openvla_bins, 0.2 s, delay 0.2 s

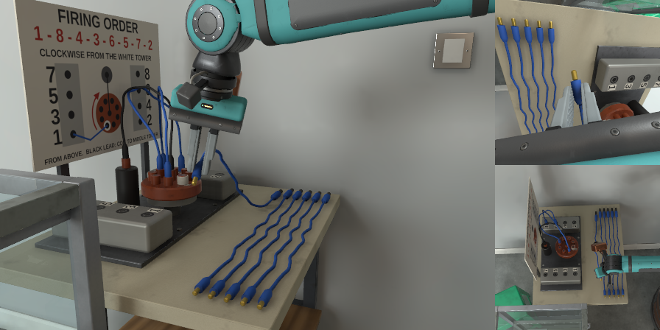R -79 0 668, -20 90 39, -98 -21 0, 13. Camera 1142, 0 -97 -22

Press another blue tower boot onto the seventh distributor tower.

124 129 164 155 120 125 1
